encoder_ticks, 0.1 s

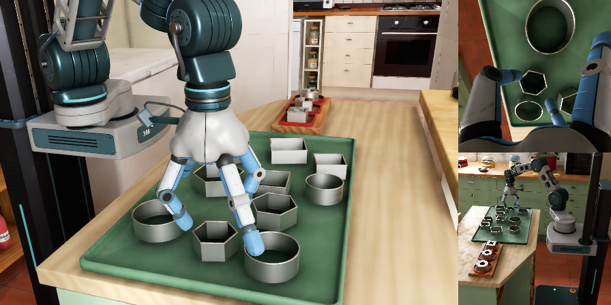R joints 73 -41 33 86 -1 61 -74, 484 -390 73, 0 1 -100, 73 68 0, 68, tips 0 -43 157, 124 0 138, 0 44 158, -124 0 138. Torso joints 582. Base. Camera 673 -891 383, -29 88 -38, 95 30 -3
2878,1580,2426,3027,2042,2740,1201,68,0,-43,157,124,0,138,0,44,158,-124,0,138,582,0,0,2048

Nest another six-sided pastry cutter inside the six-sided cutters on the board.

2880,1581,2433,3028,2047,2729,1195,68,0,-43,157,124,0,139,0,44,157,-124,0,138,582,0,0,2048
